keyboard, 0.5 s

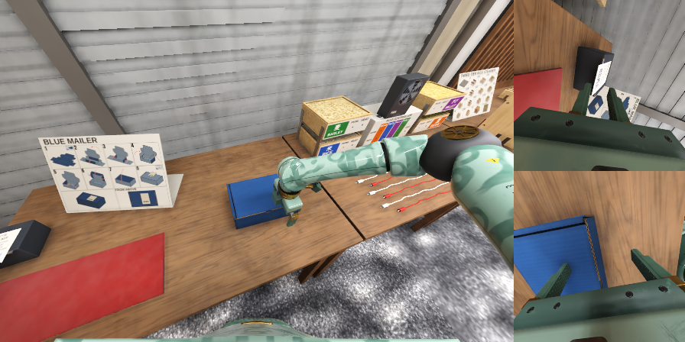R 94 535 332, -2 99 11, 32 11 -94, 110. L -767 520 99, -36 35 86, -14 -94 32, 30. Base. Head 0 46. Camera 621, 0 72 70, 100 0 0

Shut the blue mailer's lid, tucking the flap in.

R> r35 w1 i1 j1 L> a12 f11 w29 e1
